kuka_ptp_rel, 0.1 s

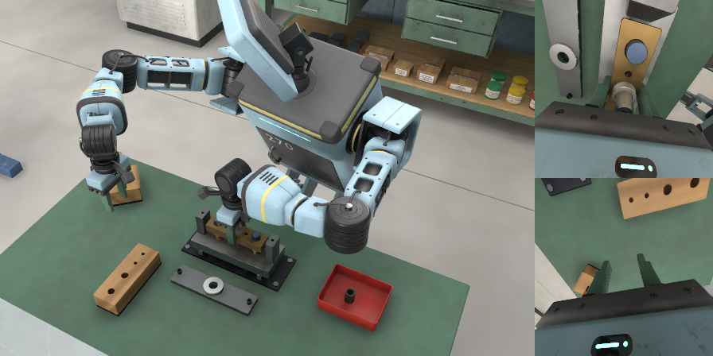R joints 136 43 -102 89 103 -91 -55, 557 -261 183, 0 0 -100, 99 17 -1, 46. L joints 123 18 -94 112 -87 86 13, 401 16 99, 0 0 -100, -99 -16 1, 44. Torso joints 393. Base. Camera 1128 655 1212, -58 -43 -69, -60 80 0

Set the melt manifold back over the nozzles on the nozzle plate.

L: GRIP(33.9)
